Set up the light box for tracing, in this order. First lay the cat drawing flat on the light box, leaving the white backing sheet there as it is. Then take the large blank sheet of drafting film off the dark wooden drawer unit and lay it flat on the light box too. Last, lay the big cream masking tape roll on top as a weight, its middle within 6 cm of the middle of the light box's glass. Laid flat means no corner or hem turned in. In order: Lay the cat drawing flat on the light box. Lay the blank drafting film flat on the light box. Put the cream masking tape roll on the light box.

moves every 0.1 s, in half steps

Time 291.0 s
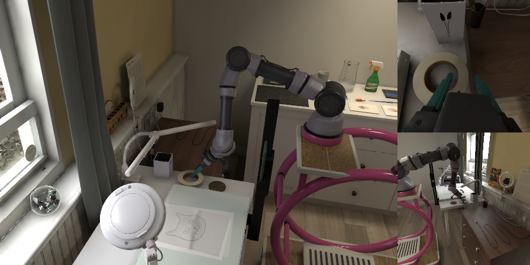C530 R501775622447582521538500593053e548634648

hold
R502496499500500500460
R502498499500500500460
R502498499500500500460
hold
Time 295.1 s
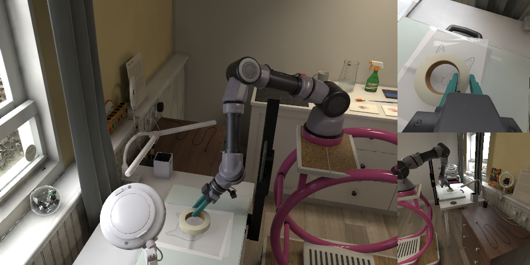C530 R502760534443582498496500600026e547629593

R506532487
R502518496
hold
hold
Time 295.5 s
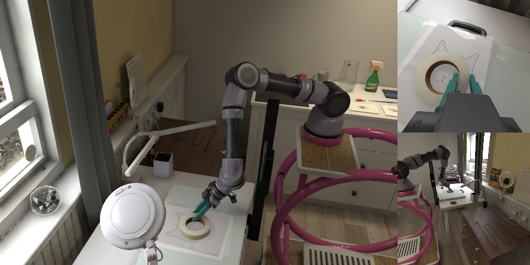C530 R502764533443582497495500600026e546633591

hold
hold
hold
R501496502
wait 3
R501498502501500502524
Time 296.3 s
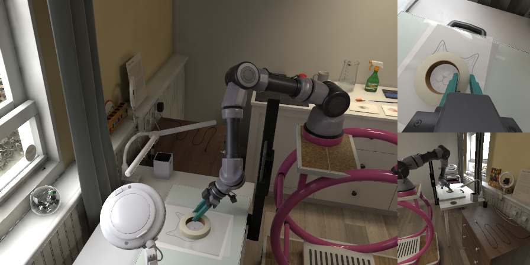C530 R502764533443582497495500600026e546633592

hold
R503498501500500500500
hold
hold
